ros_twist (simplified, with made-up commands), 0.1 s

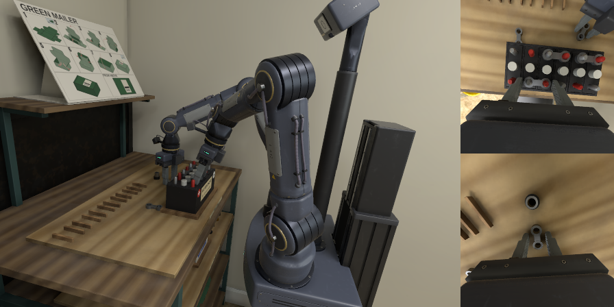R 520 -129 26, 0 0 -100, -36 -93 0, 34. L 358 8 121, 31 0 -95, -1 -100 0, 61. Base. Camera 131 786 449, 16 -94 -29, -98 -20 10

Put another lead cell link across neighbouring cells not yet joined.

right_twist: {linear: {x: 0.000, y: 0.000, z: 0.000}, angular: {x: 0.00, y: 0.00, z: 0.00}}
right_gripper: {position: 0.008}
left_twist: {linear: {x: 0.000, y: 0.000, z: 0.000}, angular: {x: 0.00, y: 0.00, z: 0.00}}
left_gripper: {position: 0.070}
cmd_vel: {linear: {x: 0.000, y: 0.000}, angular: {z: 0.00}}
